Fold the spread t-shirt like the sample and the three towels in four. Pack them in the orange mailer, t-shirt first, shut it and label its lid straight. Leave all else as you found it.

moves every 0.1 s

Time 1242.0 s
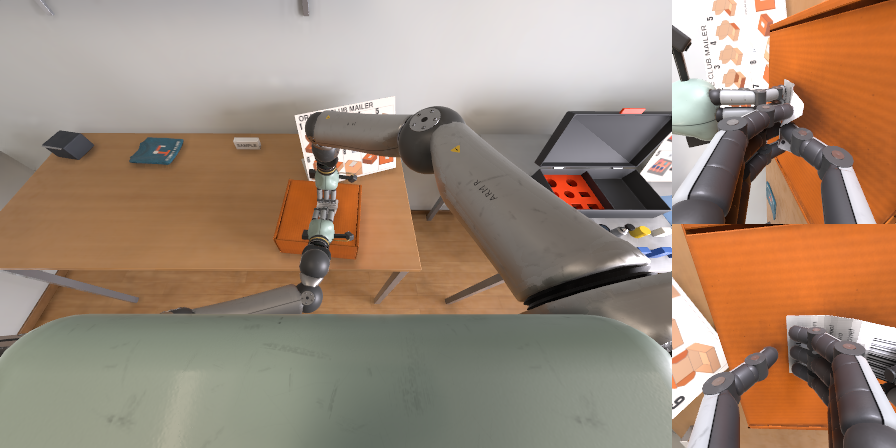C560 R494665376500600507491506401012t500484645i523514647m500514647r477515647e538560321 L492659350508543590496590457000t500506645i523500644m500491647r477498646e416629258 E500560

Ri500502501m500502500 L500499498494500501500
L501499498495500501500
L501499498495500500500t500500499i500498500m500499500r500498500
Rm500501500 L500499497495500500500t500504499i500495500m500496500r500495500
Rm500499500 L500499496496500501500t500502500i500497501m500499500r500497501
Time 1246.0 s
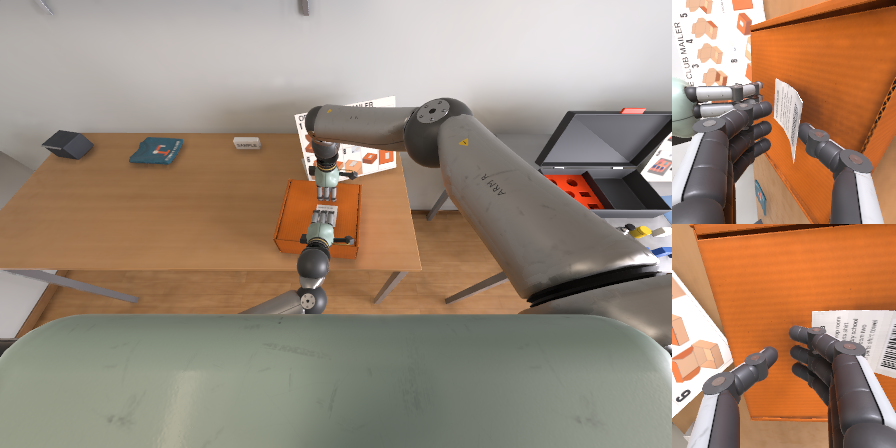C560 R494662376500600507491507401012t500484645i523514647m500514647r477515646e540557322 L491658342507556583495583444026t500523645i523479646m500479647r477479646e421632247 E500560

L501500508
L501500508
R501499498 L502500508
L502500508
L501500508
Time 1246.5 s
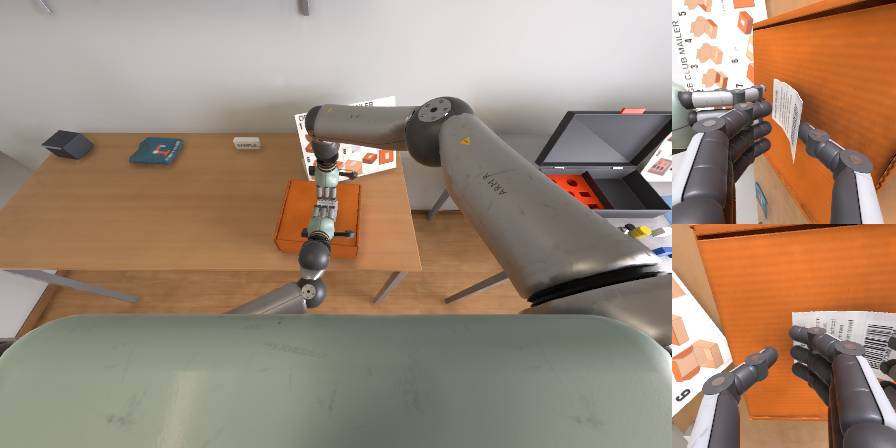C560 R494661376500600507491507401012t500484645i523514647m500514647r477515646e540557322 L492659348507556583495583444026t500523645i523479646m500479647r477479646e422632250 E500560

R501498498 L501499506
L501499504
L501499502
hold
Lt500501499
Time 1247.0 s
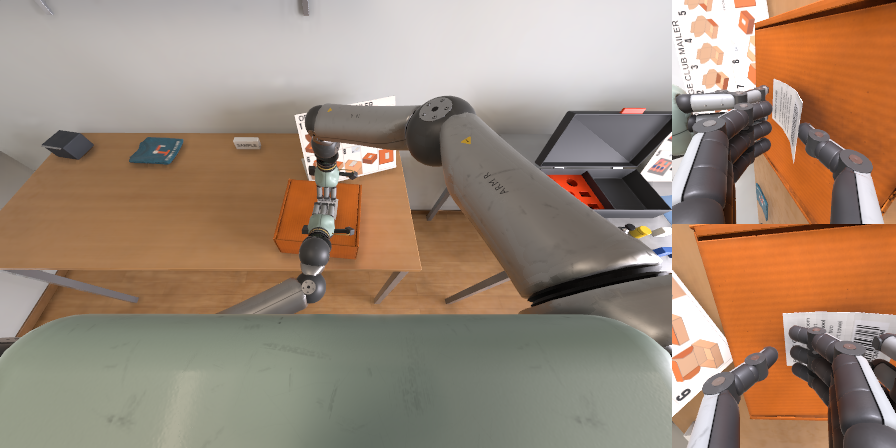C560 R494661376500600507491507401012t500484645i523514647m500514647r477515646e540557322 L492659350507556583495583444026t500523645i523479646m500479647r477479646e422632251 E500560

hold
hold
hold
hold
R500501498
R500502498 Lt500499500
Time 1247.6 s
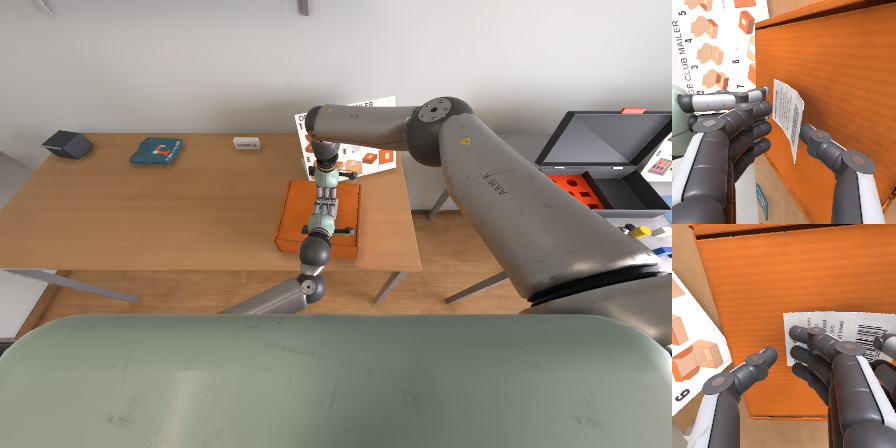C560 R494662376500600507491507401012t500484645i523514647m500514647r477515646e540557322 L492659350507556583495583444027t500524644i523479646m500479647r477479646e422632251 E500560

R501503498 Lt500499501
R501504498 L501499499
R501506498
R501506498
R501504498
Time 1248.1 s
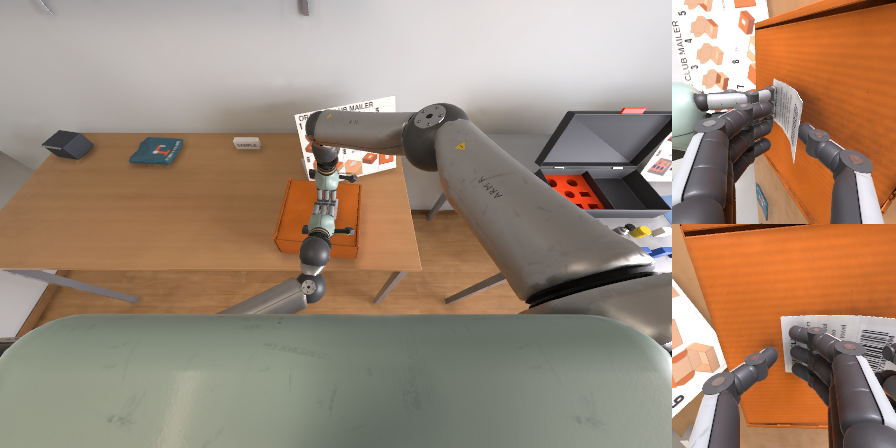C560 R494665376500600506491506401012t500484645i523514647m500514647r477515646e539559322 L492659350507556583495583444026t500523645i523479646m500479647r477479646e422632251 E500560

R500502499
R500502499
R501502498
R501502498
R501503498i500501500m500501500
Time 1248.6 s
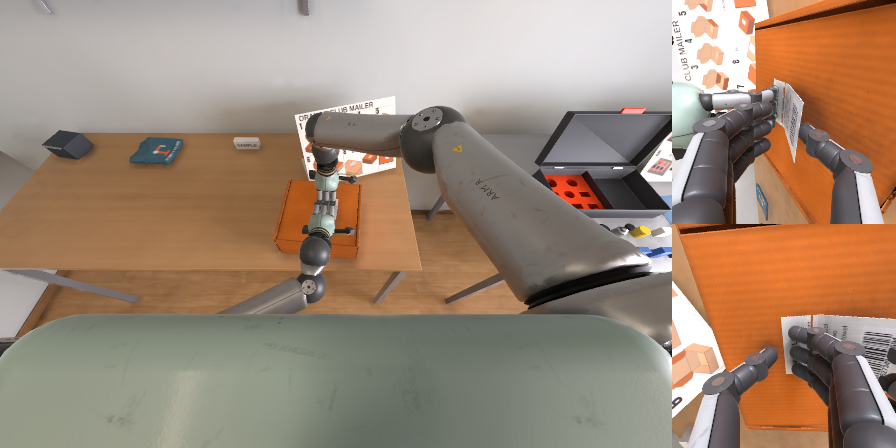C560 R494666376500600507491507401012t500484645i523514646m500514646r477515646e539560322 L492659350507556583495583444026t500523645i523479646m500479647r477479646e422632251 E500560

hold
Ri500502501
Rm500502501r500500501
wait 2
R501502499i500503501m500502501 L500500497
L500501495499500500500
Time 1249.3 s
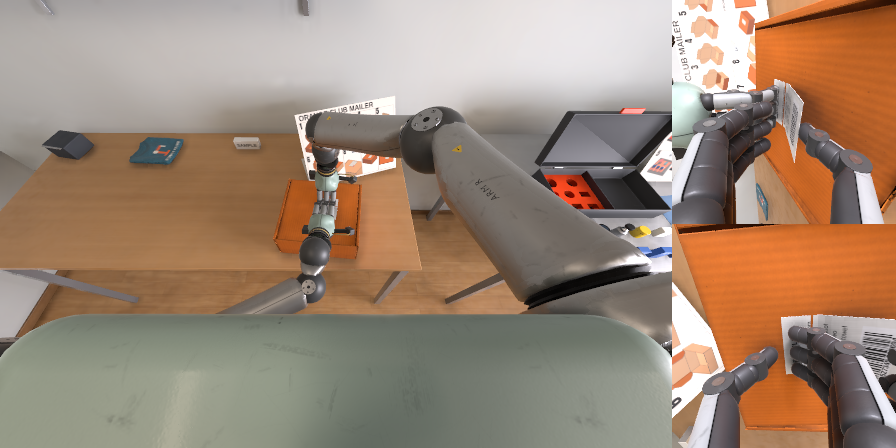C560 R494666376500600506491506401012t500484645i523514646m500514646r477514646e539560322 L492659350507556583495583444027t500523645i523479646m500479647r477479646e422632251 E500560

L500501492498500500500t500499499
Ri500503501m500502501 L500500490498500500500
L500500488498500500500
Ri500501501 L500500487498500501500t500498499e498499499
Ri500499501 L500499486e498499498
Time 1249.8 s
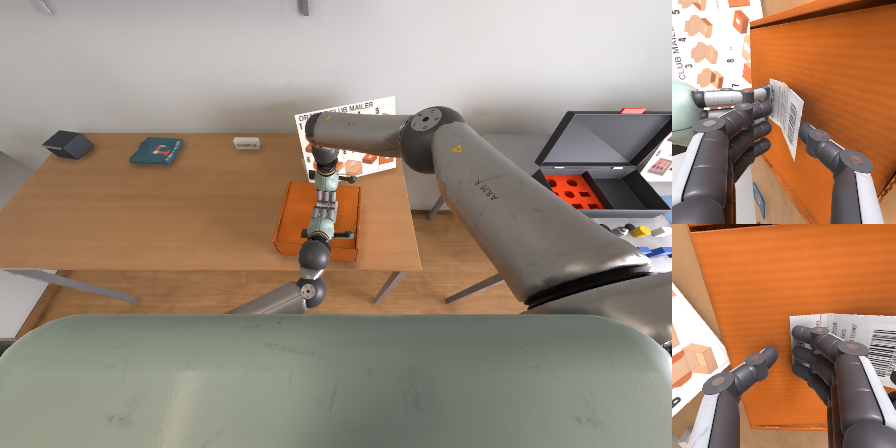C560 R494666375500600506491506401015t500484645i523517647m500517647r477515647e538560321 L491660346507558581495581442027t500523645i523479646m500479647r477479646e422632250 E500560

Rm500499500 L500498486e499501495
L500498486t500499499
Ri500499501m500499501 L500497489t500501500
Rr500501500 L500497491500500500500
L500498490
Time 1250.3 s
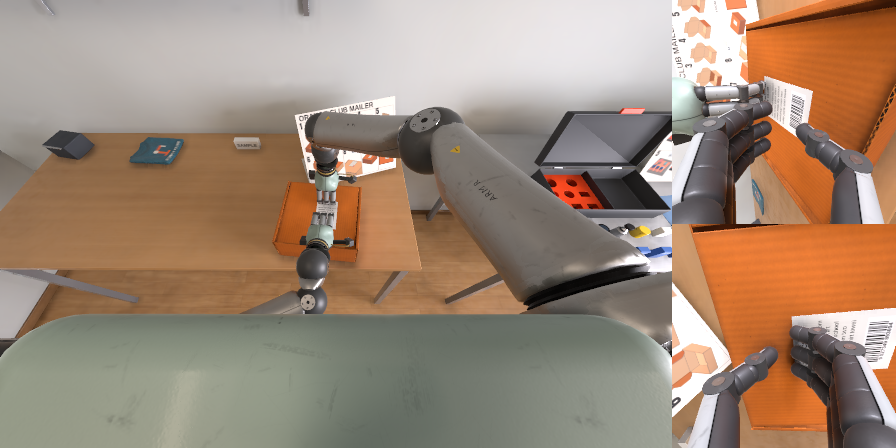C560 R494666376500600506491506401013t500484645i523515647m500515647r477514647e538560322 L491659340507559581495581442026t500522644i523479646m500479647r477479646e421632247 E500560

L500497490501500500500
Rm500499500 L499496490
Rm500500499 L499496491501500500500
L500495491501500500500
L500495491502500500500
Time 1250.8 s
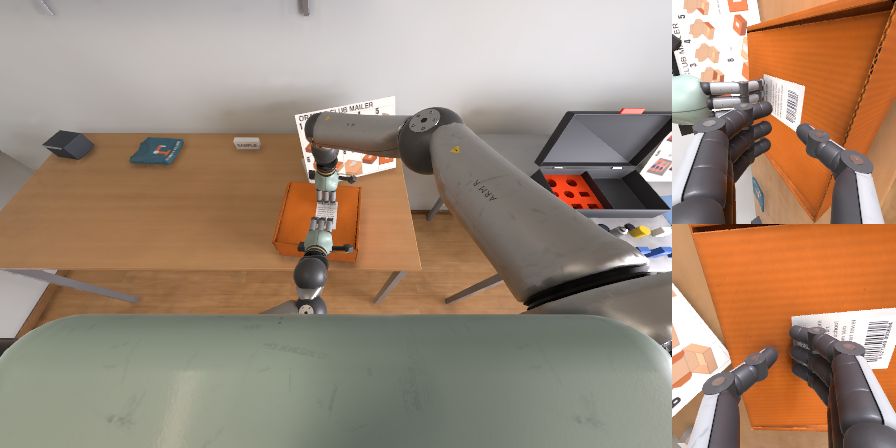C560 R494666376500600506491506401012t500484645i523515647m500514646r477515647e538560322 L490657335507557582495582443026t500523645i523479646m500479647r477479646e421633243 E500560

Ri500499500 L500495492e503501489
Ri500499500 L500495494e505502487
Ri500499500 L501496496e505501489
Ri500500501 Le503500494
Ri500500501
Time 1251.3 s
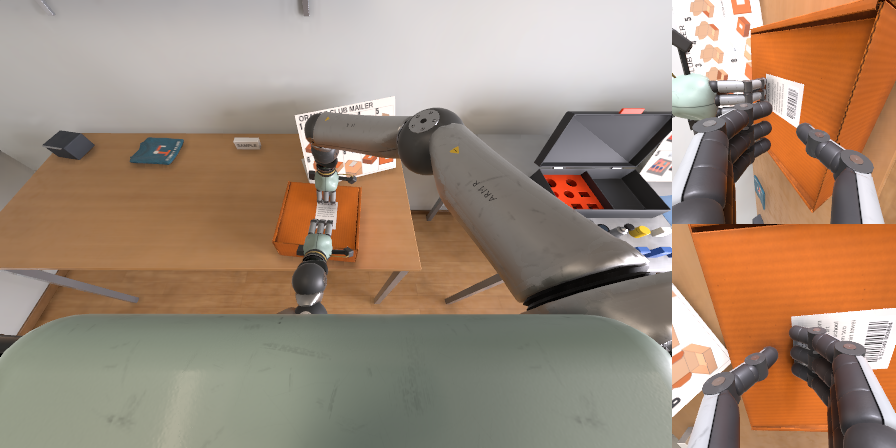C560 R494666376500600506491506401013t500484645i523515647m500515646r477514647e538561322 L490656333507556582495583444026t500523645i523479646m500479647r477479646e422633238 E500560

Ri500500501
Ri500500501
Ri500500501
Ri500500501
Ri500501500
Ri500501500
Ri500500501
Ri500500501
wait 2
R501499500 L494494496
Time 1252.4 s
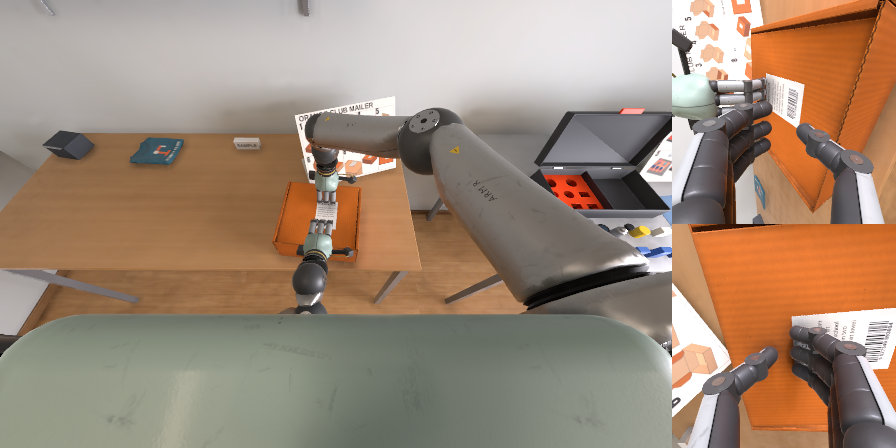C560 R494666376500600506491506401013t500484645i523515646m500515646r477515647e538561322 L490656333507556582495583444026t500523645i523479646m500479647r477479646e422633238 E500560

R501495499 L486488491500501500500e489498487
R500492493i500499500 L479484486e484495478
R499491485 L473481484501502500500e475491481
R499495477e514491504 L469481489501503500500e462486492
R499500475 L464483496500503500500e452481501
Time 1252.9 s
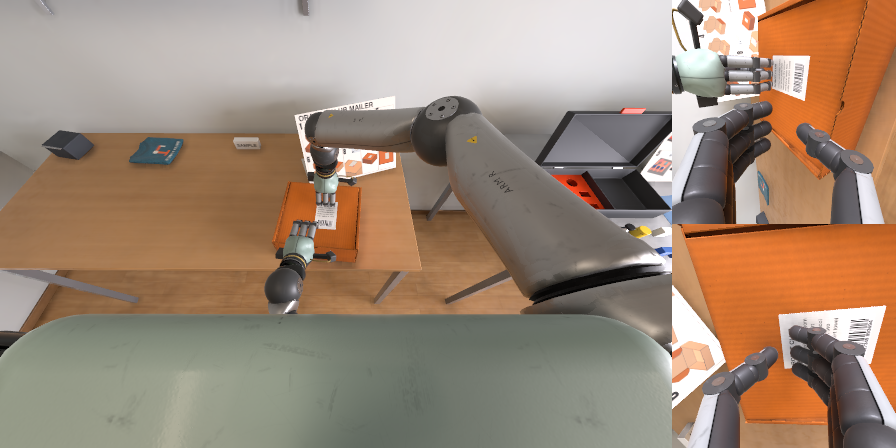C560 R493663370500600507491507401013t500484645i523514647m500515646r477515647e543557323 L477647327510556582493583444026t500523645i523479646m500479647r477479646e410629229 E500560

R500505481 L461486500500503500500e443471508
R499507489 L460488503500503500500e435460512
R500506495 L459488504500503500500e430446516
R501505497 L458489503500503500500e430432518
R502503498 L457489503501503500500e435419518
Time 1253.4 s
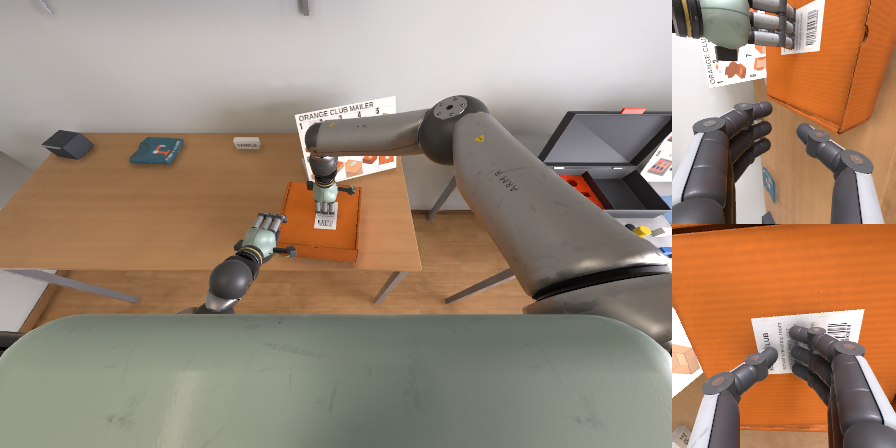C560 R493666365500600507491507401013t500484645i523514647m500515646r477515647e546557323 L455640328514556581490583445026t500523645i523479646m500479647r477479646e375604235 E500560

R502503499i500501500 L456490503500503500500
R502503499 L454492504500503500500
L453494505500503500500
Ri500502501 L455495505500503499500
Ri500503501m500501501 L459496505499503499500
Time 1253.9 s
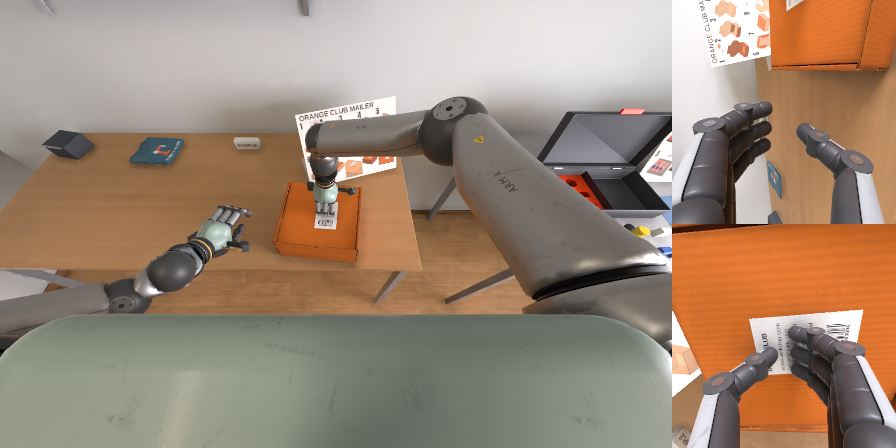C560 R493667365500600506491506401012t500484645i523513646m500514646r477514646e546558324 L430637331519556581487583446026t500523645i523479646m500479647r477479646e356560242 E500560

L467498504499502500500
Rt500499501r500502501 L477498502500501500500
L488499500
Ri500503502
Rt500499500i500503502m500501501
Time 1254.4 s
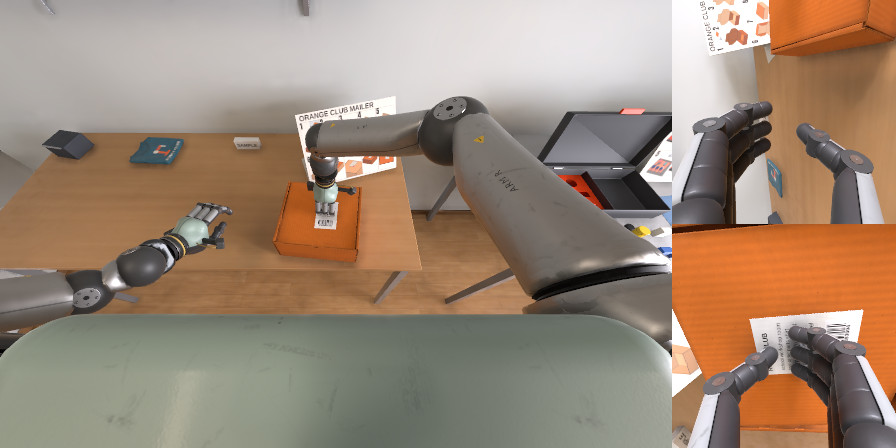C560 R493666365500600507491506401012t500484645i523514646m500514646r477514646e546558324 L419637332521556580486583446026t500523645i523479646m500479647r477479646e355546243 E500560

hold
Ri500504502
Rm500501501r500502501
hold
L502499499
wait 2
Ri500504501
hold
R502501499
R502497499
